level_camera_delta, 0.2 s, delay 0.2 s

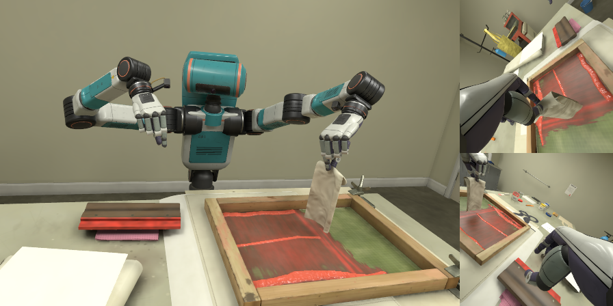R -156 296 874, 24 96 -11, 40 -21 -89, 21, tips 15 20 122, 15 75 123, 6 36 87, -9 31 78, -18 33 70. L 296 299 816, 12 98 -17, 83 0 56, 0, tips 16 -46 120, 17 -60 122, 7 -33 71, -8 -28 64, -17 -31 56. Camera 504, 3 34 94, 100 -10 0

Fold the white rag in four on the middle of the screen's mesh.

R500500500500500500501t500500500i500500500m500500500r500500500l500500501 L499500500500500500500t500488494i501516495m500500499r500500499l500500501
